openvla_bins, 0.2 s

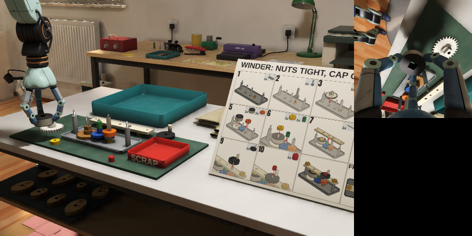R -393 -4 1247, 1 95 30, 54 -25 80, 51, tips 0 -34 146, 29 17 146, -29 16 146. Base. Camera 460, -1 -95 -31

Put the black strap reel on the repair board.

119 148 133 127 128 129 65 128 128 128 128 128 128 128 128 128 128 128 128
